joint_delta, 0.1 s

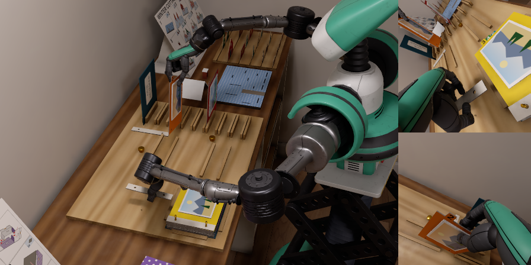R joints 100 23 -84 82 73 -62 55, 603 50 1034, -7 27 -96, 97 24 0, 0, tips 15 38 124, 24 54 126, 6 54 125, -10 42 56, -22 42 51. L joints 74 88 -80 97 123 -55 -86, 461 400 878, 23 6 -97, -25 97 0, 8, tips 18 -30 107, 18 -63 108, 6 -44 65, -10 -42 58, -22 -41 52. Torso joints 239. Base. Camera -207 1284 1923, 41 -69 -60, -86 -51 0

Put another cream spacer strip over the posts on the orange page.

R499474515499522489574499t502512495i498494498m500494497r500500500l500500500 L495586501530548482435492t500496498i501507496m500500499r499499498l500500500 T498 B500500500
